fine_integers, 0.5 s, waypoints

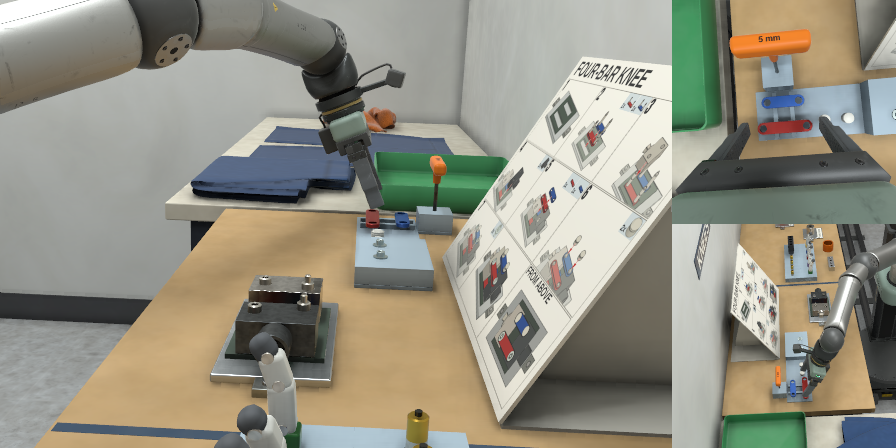R 627 -494 57, 0 -39 -92, -100 0 0, 100. Camera -444 -470 282, 97 3 -25, 4 -100 4
62652,-49403,5744,19997,-19970,4068,9971

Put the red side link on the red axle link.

62632,-49388,3082,19990,-19964,4085,9971
